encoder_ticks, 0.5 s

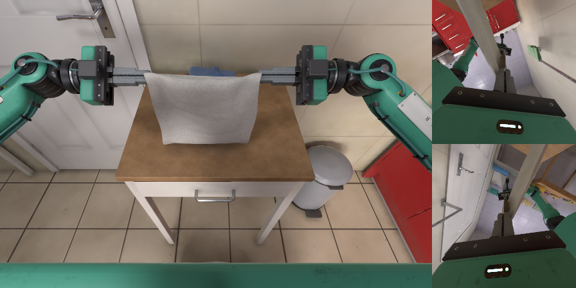R joints 44 50 -36 118 -51 45 -85, 515 -100 1035, 6 100 -5, -83 3 -56, 2. L joints 46 60 -40 116 -36 47 -98, 513 150 1034, 4 -100 -4, 83 1 56, 2. Torso joints 516. Base. Head 0 52. Camera 129 0 1300, 61 0 -79, 0 -100 0
2543,2622,1643,3386,1465,2565,1084,2,2567,2729,1596,3364,1644,2585,938,2,516,0,0,2048,2049,2640

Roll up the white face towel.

2604,2658,1649,3370,1547,2564,1276,0,2678,2712,1537,3371,1658,2525,1175,0,516,0,0,2048,2049,2639
